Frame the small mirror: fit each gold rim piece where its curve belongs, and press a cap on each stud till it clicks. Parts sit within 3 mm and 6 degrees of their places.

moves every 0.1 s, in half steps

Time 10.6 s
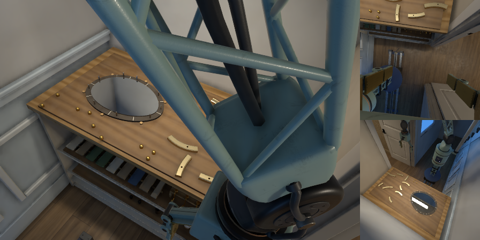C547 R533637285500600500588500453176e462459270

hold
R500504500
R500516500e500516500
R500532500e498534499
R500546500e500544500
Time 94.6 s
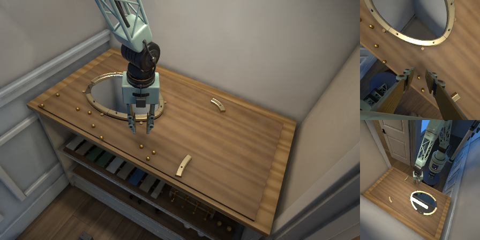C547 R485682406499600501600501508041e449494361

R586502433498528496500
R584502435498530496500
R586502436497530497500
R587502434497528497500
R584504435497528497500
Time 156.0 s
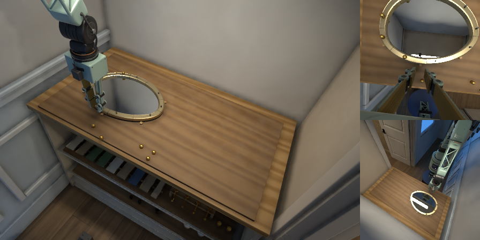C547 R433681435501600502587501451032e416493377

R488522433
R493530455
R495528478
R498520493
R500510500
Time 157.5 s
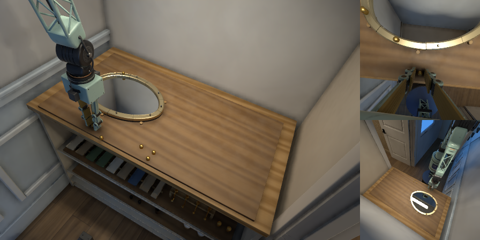C547 R430696421500600500587500451032e418500384

hold
hold
R500498500500500500477
hold
hold
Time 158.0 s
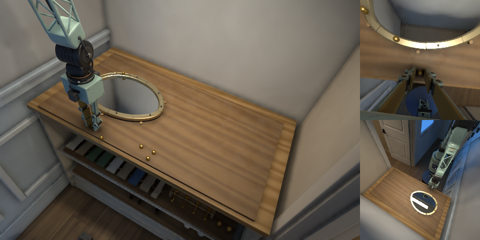C547 R430696421500600500587500451027e418500384

hold
hold
hold
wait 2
R500490500
R502474501
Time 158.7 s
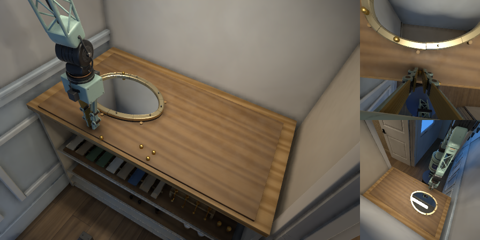C547 R430695421500600500587500451014e418500383

R506450502
R515436510
R538444529
R563464549
R574488558
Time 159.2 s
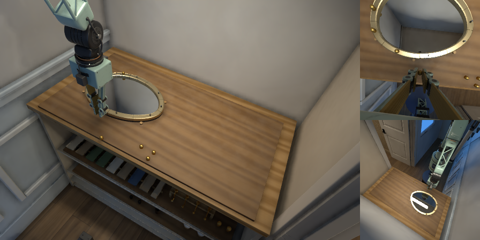C547 R440682429499600499587500451014e420493375

R569502554
R557514544
R542520531
R524522517
R512520507
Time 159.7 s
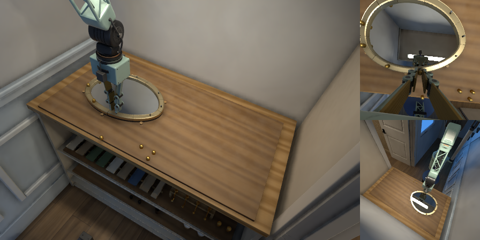C547 R451686438499600499587500451014e428500380

hold
hold
hold
hold
R500502500
R499506502
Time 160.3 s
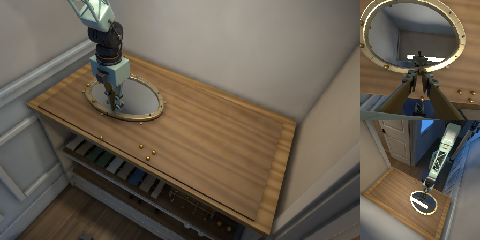C547 R452686438500600500587500451014e428501381

R499508502
R500510500
R501510498
R500512500
R500510500
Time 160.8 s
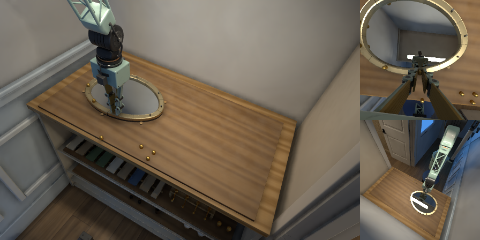C547 R451689438500600500587500451014e429503383

R500506500
hold
hold
hold
R500500500500500500510
R500500500500500500509
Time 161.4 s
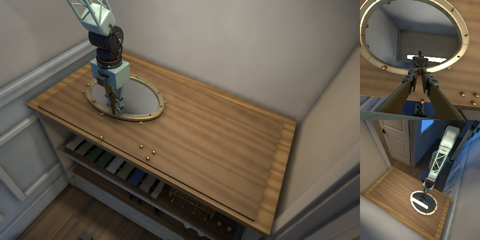C547 R451690438500600500587500451014e429503383

hold
hold
hold
hold
R500494500
R500484500
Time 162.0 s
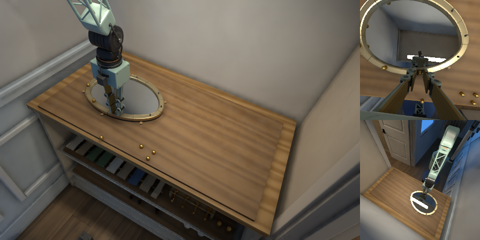C547 R451689438500600500587500451024e429503383

R500478500
R500478500
R500484500
hold
hold
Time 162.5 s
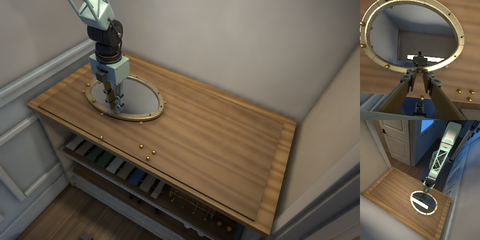C547 R451685438500600500587500451024e428500380

R500502500500500500476
R500500500
hold
hold
hold
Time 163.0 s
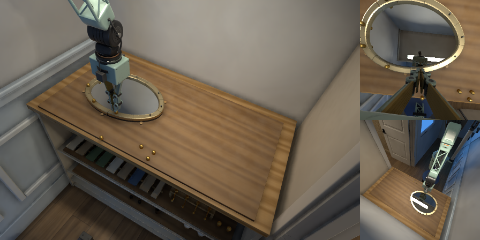C547 R451685438500600500587500451000e428500380

hold
hold
R500506500
R500514500
R500520500
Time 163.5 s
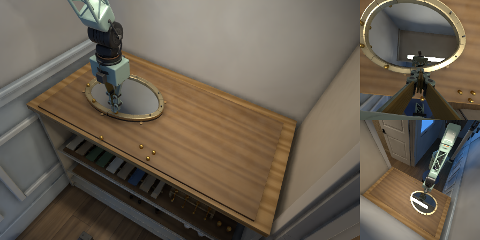C547 R451687438500600500587500451000e428501381

R500520500
R500520500
R500526500
R500526500
hold
hold
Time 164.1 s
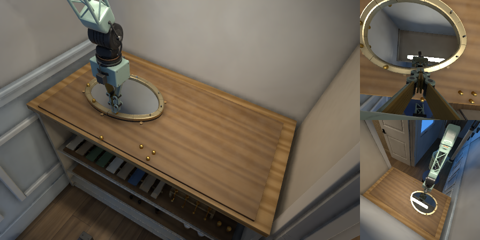C547 R451687438500600500587500451000e429502382

R500514500500500500526
R498500496
R493480477
R485462452
R477466424
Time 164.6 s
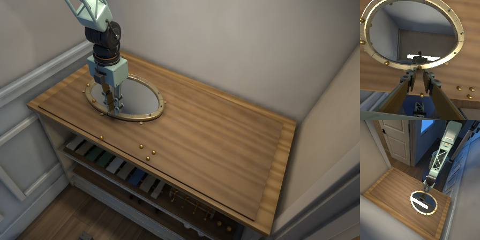C547 R450683433500600500587500451031e427497377

R471486406
R469502402
R473510410
R477522430
R485530452
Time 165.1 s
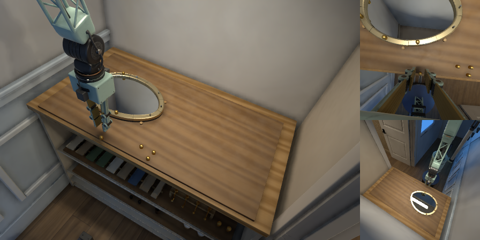C547 R443684409501600502587500451032e425489368

R492530478
R498522493
R498512499
hold
hold
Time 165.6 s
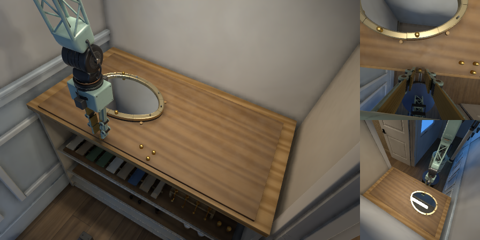C547 R442689406500600500587500451032e426492371

hold
R502508501
R502518501
R500528500
R500530500
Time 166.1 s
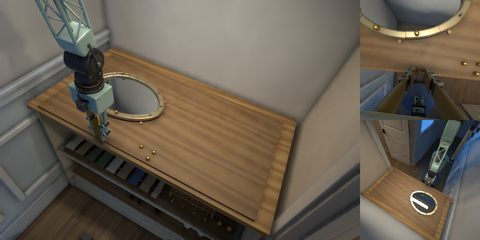C547 R442693406500600500587500451032e428495374

R500526500
R500516500
R500506500
R500502500
hold
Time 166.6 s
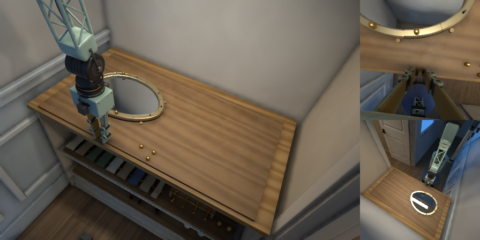C547 R442696406500600500587500451032e429498377

R500500500500500500476
R500500500
hold
hold
hold
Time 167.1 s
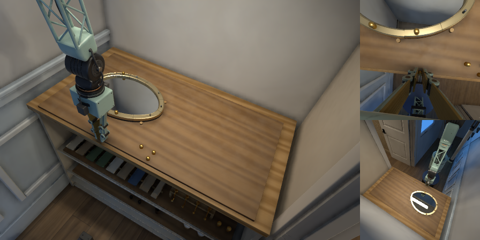C547 R442696406500600500587500451015e429498377

hold
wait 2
R500488500
R502472501
R506450508
R516438521
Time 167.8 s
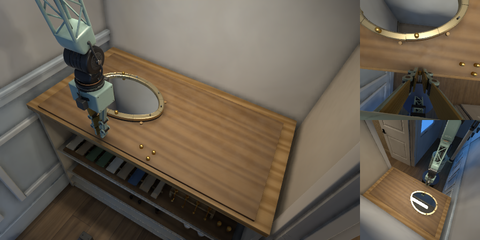C547 R443688407500600500587500451015e427493372

R536446545
R554466570
R564486586
R566496587
R567500586
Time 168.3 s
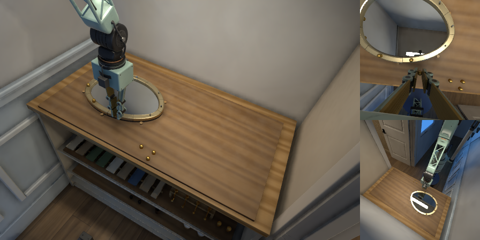C547 R458681427499600498587500451015e431495372

R565502584
R566502587
R566504587
R565502584
R565502584
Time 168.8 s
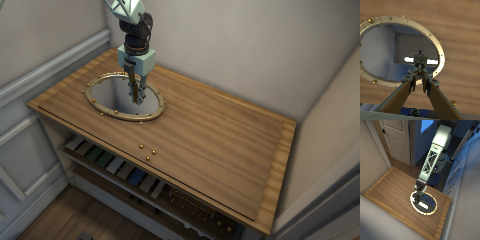C547 R475681450499600498587500451015e440506382

R565502584
R565504584
R561506581
R556510574
R546516561
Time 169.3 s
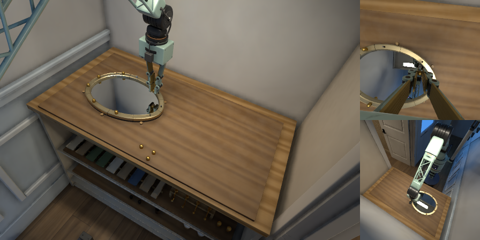C547 R490682470499600498587500451015e448522392

R535520546
R518520528
R508516512
R502508504
hold
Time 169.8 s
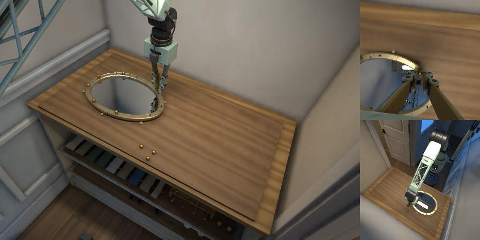C547 R496686477500600500587500451015e451528395

hold
hold
R500502500
R502506501
R502510501
R502512501
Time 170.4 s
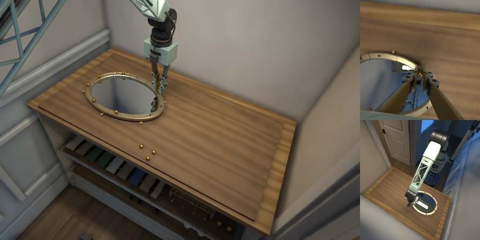C547 R496687477500600500587500451015e451529396

R500512500
R500510500
R500510500
hold
hold
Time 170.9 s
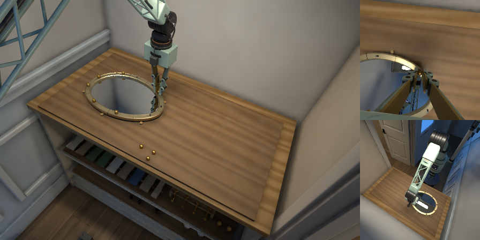C547 R496690477500600500587500451015e452530397

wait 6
R500500500500500500510
R500500500500500500509
hold
hold
R500496500
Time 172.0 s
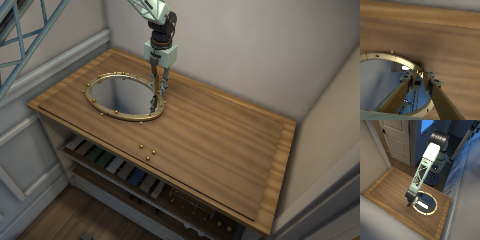C547 R496690477500600500587500451024e452530397

R500486500
R500480500
R498478499
R498484499
hold
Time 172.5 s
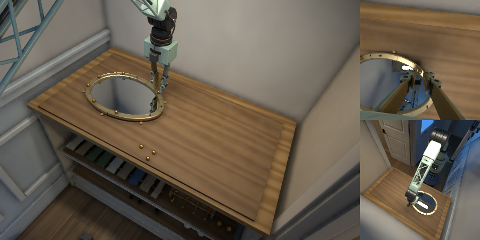C547 R495685477500600500587500451024e451528395

R500498500
R500500500500500500476
hold
hold
hold
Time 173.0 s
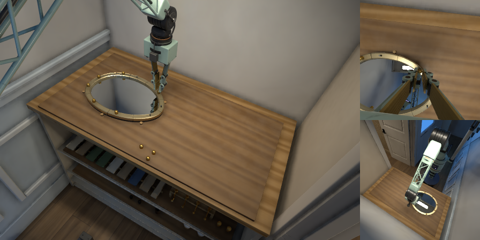C547 R495685477500600500587500451008e451527395

hold
hold
R500502500
R500508500
R500516500
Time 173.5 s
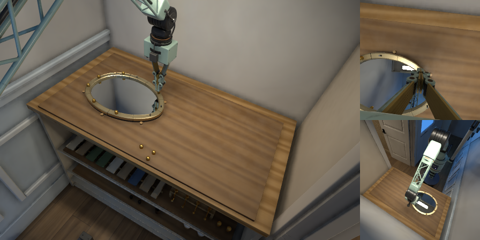C547 R495686477500600500587500451000e451528395

R500520500
R500520500
R500524500
R500526500
R500528500
hold
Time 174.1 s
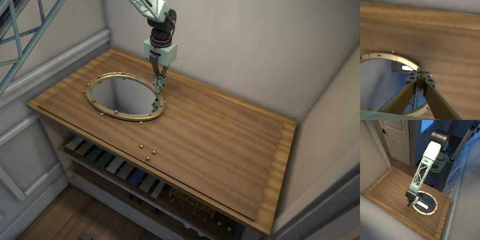C547 R495687477500600501587500451000e451529396

hold
R501514498500500500526
R501500496
R502480473
R502464444
R503464414500500500500
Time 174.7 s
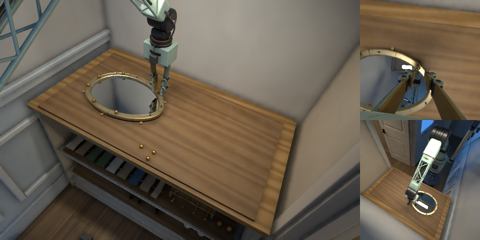C547 R496685473500600500587500451032e451523391

R501482395
R500496389
R500496386
R501500388
R501500388
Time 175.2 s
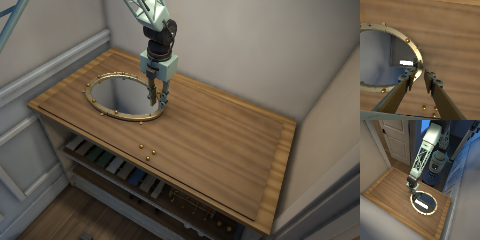C547 R496681441501600502587500451032e452507375

R501500388
R501500388
R501500388
R501502388
R502506393
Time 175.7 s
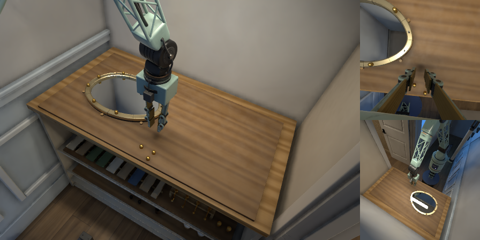C547 R496681410501600502587500451032e455497360

R502514403
R501522423
R502528444
R500528472
R500522490
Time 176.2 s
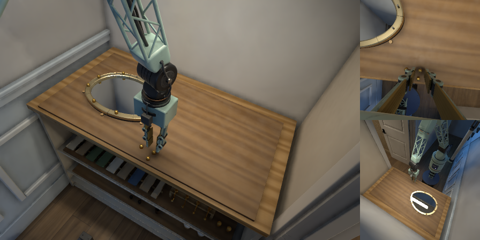C547 R496686392500600502587500451032e461496354

R500512500
hold
R500500500
hold
R500502500
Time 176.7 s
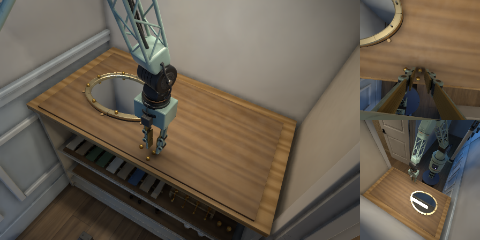C547 R497689392500600500587500451032e461497355

R500508500
R500518500
R500528500
R499532502
R500526503
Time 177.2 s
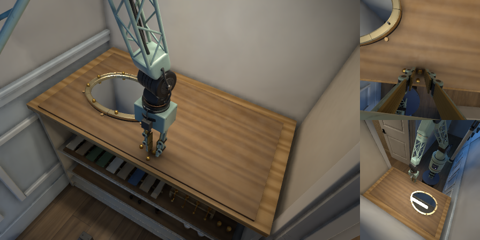C547 R496693392500600500587500451032e464501358

R500516500
hold
hold
hold
R500500500500500500477
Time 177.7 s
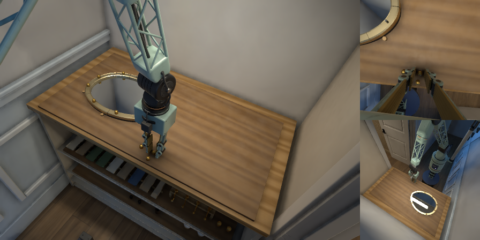C547 R496696392500600500587500451032e465502359

hold
hold
hold
hold
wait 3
R500490500
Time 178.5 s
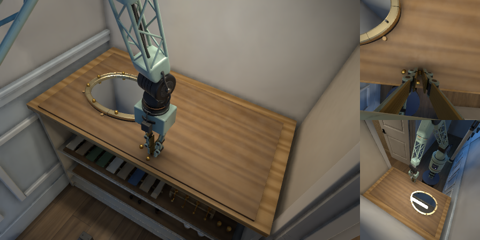C547 R496696392500600500587500451015e465502359

R502474501
R499452507
R501440521
R504446552
R505464582
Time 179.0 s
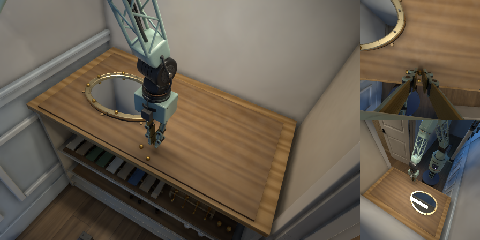C547 R497685395501600501587500451015e458496356

R506482600
R506492603
R508500604
R505504605
R505502605
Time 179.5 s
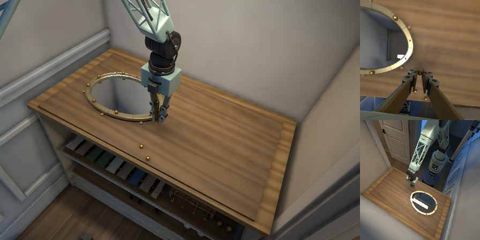C547 R498681425500600498587499451015e455503369

R506504603
R505506595
R504512586
R504516568
R504518552
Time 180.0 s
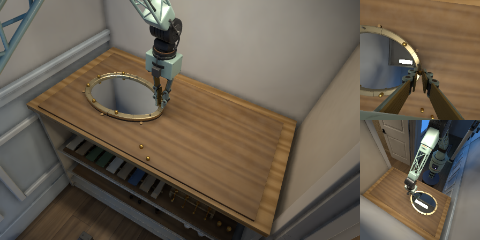C547 R500683449500600498587499451015e454514381

R503518531
R501516514
hold
hold
hold
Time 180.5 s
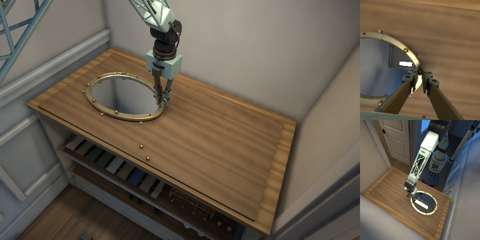C547 R500686453500600500587500451015e455517384

hold
R500502500
R500506500
R502510501
R502512501
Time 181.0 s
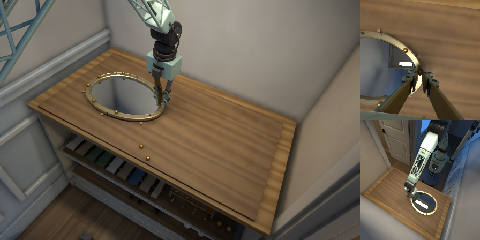C547 R500687453500600500587500451015e455518384

R500510500
R500510500
R500510500
hold
R500500500
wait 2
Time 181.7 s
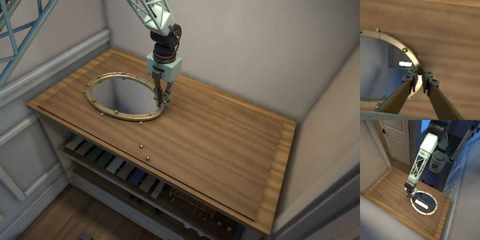C547 R500690453500600500587500451015e456519385

hold
hold
hold
R500500500500500500510
R500500500500500500509
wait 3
R500494500
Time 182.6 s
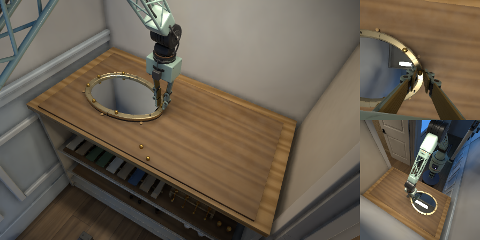C547 R500690453500600500587500451024e456519385

R500484500
R500476500
R500478500
R500486500
hold
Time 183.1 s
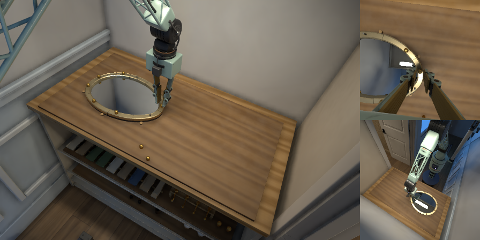C547 R500685453500600500587500451024e455517383

hold
R500502500500500500476
hold
hold
hold
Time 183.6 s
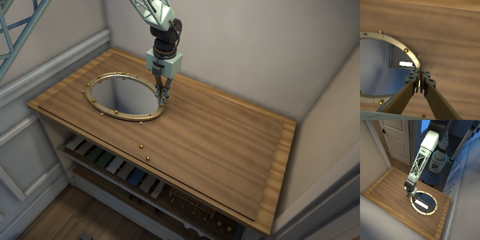C547 R500685453500600500587500451001e455517383

hold
hold
hold
R500506500
R500514500
R500520500
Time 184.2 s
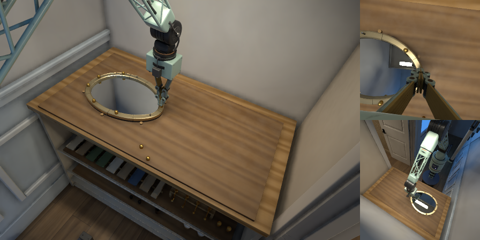C547 R500687453500600500587500451000e455518384

R500520500
R500522500
R500526500
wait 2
R500514500500500500526
R499500494
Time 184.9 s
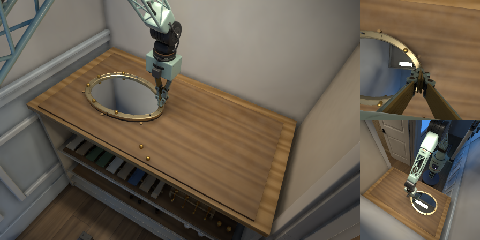C547 R500687453500600500587500451000e455518384

R497480475
R493464448
R491466420
R486482401
R486494393
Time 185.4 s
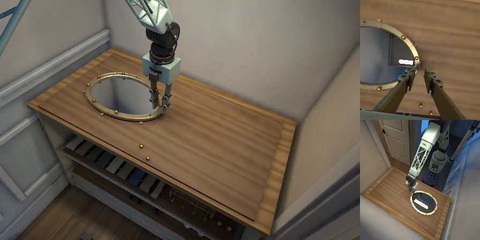C547 R498681437501600501587500451032e454507374

R486496391
R486500391
R488500392
R488500392
R486502393
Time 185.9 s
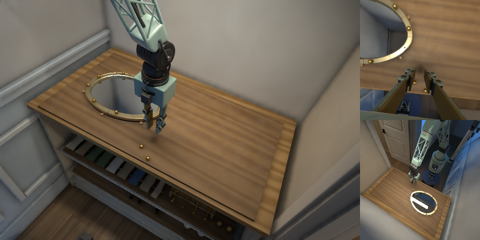C547 R495681411501600502587500451032e454496359

R487508399
R488514407
R491522426
R493528448
R497528475
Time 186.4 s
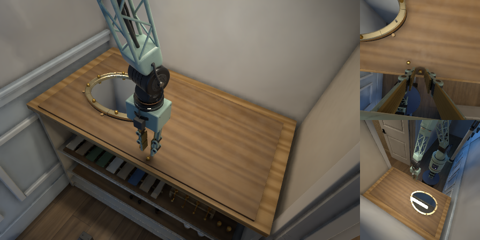C547 R492686385501600502587500451032e458493350

R498522493
R499512502
R500504500497500500500
hold
hold
